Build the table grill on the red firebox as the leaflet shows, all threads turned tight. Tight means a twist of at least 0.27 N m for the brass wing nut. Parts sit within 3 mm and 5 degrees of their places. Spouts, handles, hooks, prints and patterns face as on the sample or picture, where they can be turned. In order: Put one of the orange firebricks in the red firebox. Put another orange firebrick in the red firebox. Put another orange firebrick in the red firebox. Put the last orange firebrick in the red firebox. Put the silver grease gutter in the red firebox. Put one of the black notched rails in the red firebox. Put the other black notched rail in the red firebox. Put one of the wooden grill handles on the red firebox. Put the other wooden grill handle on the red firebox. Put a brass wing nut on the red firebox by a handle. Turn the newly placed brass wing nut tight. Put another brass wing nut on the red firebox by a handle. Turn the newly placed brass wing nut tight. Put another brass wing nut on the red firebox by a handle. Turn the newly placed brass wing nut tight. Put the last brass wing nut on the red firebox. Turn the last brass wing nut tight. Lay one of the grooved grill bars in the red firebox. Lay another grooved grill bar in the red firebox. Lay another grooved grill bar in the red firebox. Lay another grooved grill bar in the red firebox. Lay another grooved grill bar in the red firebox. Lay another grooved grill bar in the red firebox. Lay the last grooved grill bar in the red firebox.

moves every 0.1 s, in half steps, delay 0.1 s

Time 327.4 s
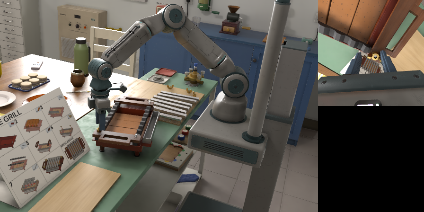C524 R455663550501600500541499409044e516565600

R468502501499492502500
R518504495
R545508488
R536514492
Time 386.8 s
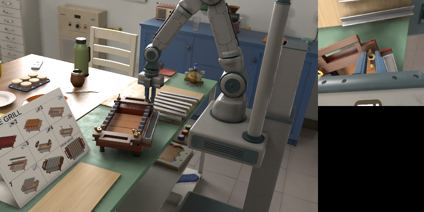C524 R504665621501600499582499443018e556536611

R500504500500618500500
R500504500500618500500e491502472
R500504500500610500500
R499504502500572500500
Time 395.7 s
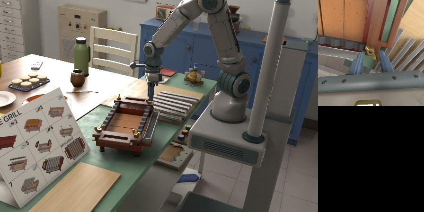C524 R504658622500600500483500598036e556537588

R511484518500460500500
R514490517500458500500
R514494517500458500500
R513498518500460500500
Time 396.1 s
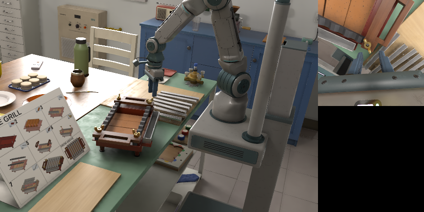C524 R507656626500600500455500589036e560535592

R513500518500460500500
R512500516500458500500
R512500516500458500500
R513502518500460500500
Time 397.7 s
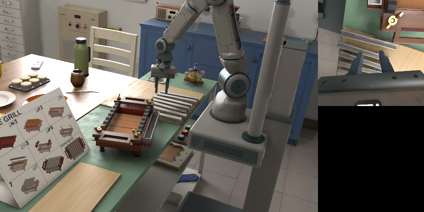C524 R517660640500600500400500495036e561534604

R514514517500458500500
R512516516500458500500
R511518518500460500500
R512518516500460500500
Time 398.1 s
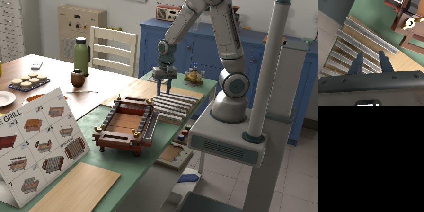C524 R520663643500600500406500466036e560534607

R513518514500460500500
R512522516500458500500
R512524516500458500500
R511528513500458500500
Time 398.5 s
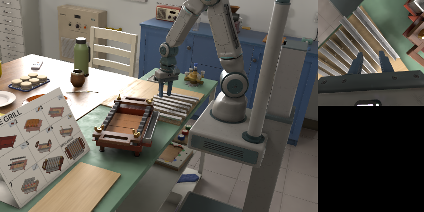C524 R522668646500600500420500441036e557536612

R511530513500460500500
R509534513502460501500
R507536510502460501500
R506540508500460500500
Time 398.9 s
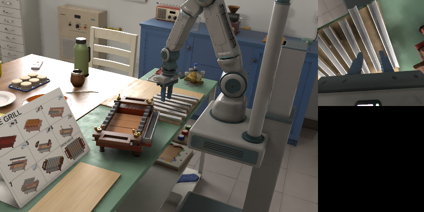C524 R524674649500600500440500420036e553538617

R505542506500460500500
R503534503500468500500
R502518501
hold
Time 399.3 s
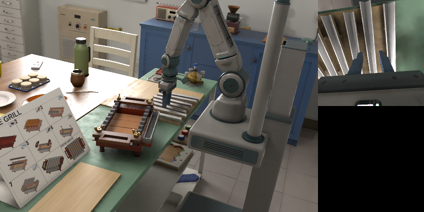C524 R525681649500600500458500409036e549541623

R500500500500500500500
hold
R500502500
R500510500
R502522501
R502530501
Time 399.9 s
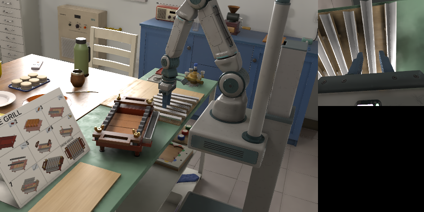C524 R525683649500600500458500409036e548543625

R500534500
R500530500
R500524500
R500514500
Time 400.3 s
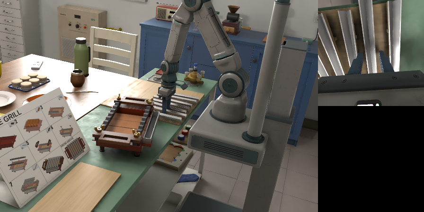C524 R525689649500600500458500409036e544546629

hold
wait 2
R500498500500500500464
hold
hold
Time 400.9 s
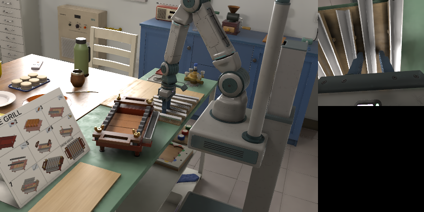C524 R525690649500600500458500409023e543547630

hold
R500488500
R500466500
R497438495
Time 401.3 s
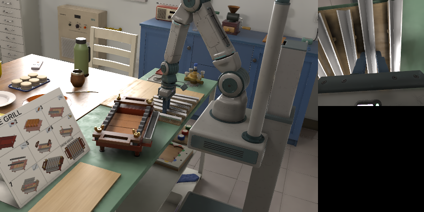C524 R525687649500600500458500409023e545545628

R492412485500498500500
R484404470500496500500
R476406453500494500500
R468416439500494500500
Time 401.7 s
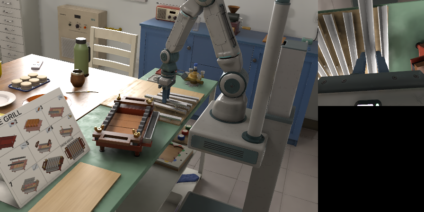C524 R522670644500600500460500408023e558536614

R462424429500494500500
R458434421500492500500
R456444416500492500500
R453452411500492500500
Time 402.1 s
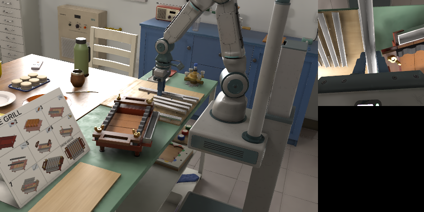C524 R514656628500600500465500406023e568532606

R451458409499492502500
R450466406498492501500
R451472404498492499500
R449478404500492500500
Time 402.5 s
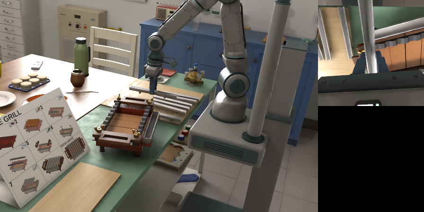C524 R504649610500600499470500405023e569531602

R449482404500492500500
R449488402499492502500
R449494402500492500500e462514464
R449500402500492500500e455518460
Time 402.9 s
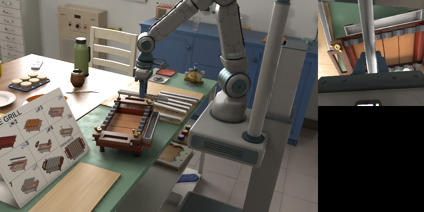C524 R493647590500600500475500403023e563533596

R449504402498492499500e452520459
R449512404498492501500
R450522406499492502500
R453536411499494502500
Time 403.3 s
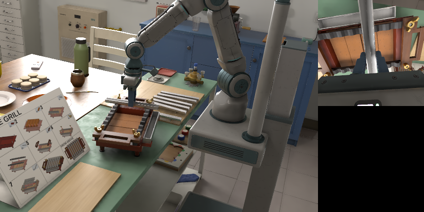C524 R483650570500600500481500402023e552538587

R458550421500494500500
R471556444500494500500
R484554468
R495538488
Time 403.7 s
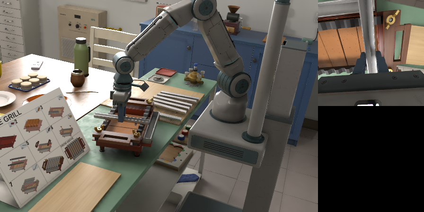C524 R477662558501600500484500401023e541546580

R499518498
hold
hold
hold
R499504502
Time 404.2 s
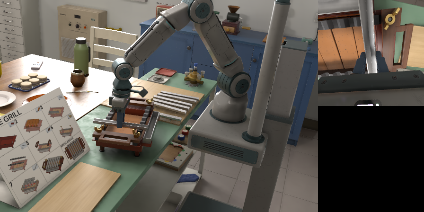C524 R476663557500600500484500401023e540547579

R500510500
R500518500
R502520501
R501520502
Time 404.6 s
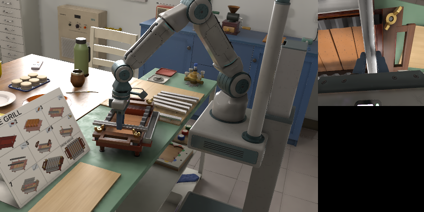C524 R476667557500600500484500401023e538548579

R499516502
R500510500
hold
hold
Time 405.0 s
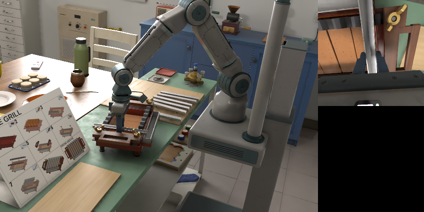C524 R476669558500600500484500401023e537549578

R502502501500500500510
R502502501500500500504
R500488500
R500464500
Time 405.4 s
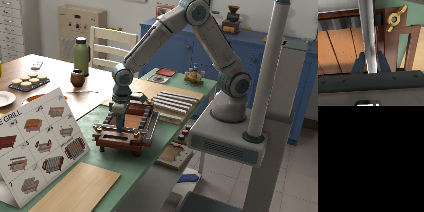C524 R476669558500600500484500401027e537549578

R511446512
R533442530500502500500
R553454553500504500500
R565470569500506500500
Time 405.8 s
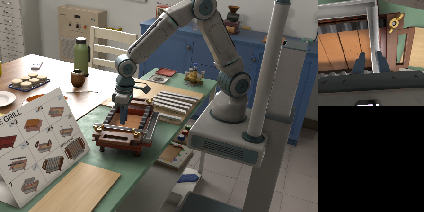C524 R482658563500600500483500401027e546542583

R571486579500508500500
R571494585500508500500
R568500588500508500500
R563504591501506498500
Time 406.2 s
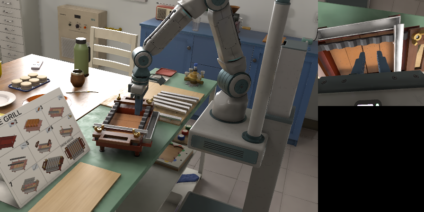C524 R496656579499600499478499403027e558535592

R559508592501506498500
R556510593500506500500
R555514597500508500500
R551518598501508498500
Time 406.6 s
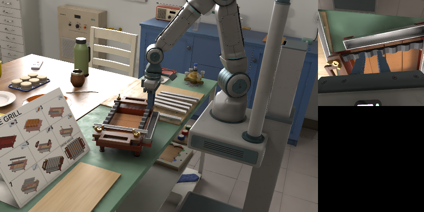C524 R508658598500600499473499404027e566532598

R544524598501508498500
R541530597502506501500
R536536598502506501500
R530542596500506500500
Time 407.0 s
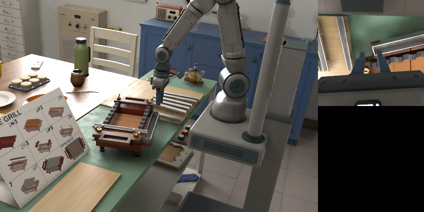C524 R517664618499600500469499405027e565533604

R526550591501506498500
R520560581502506501500
R511564562502506501500
R506560537
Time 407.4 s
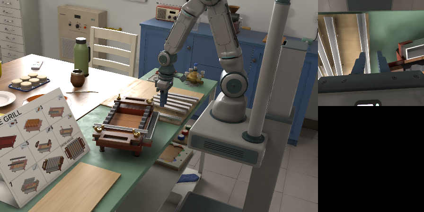C524 R521675634500600500464500407027e553537613

R501542517
R501520504
hold
R500500500
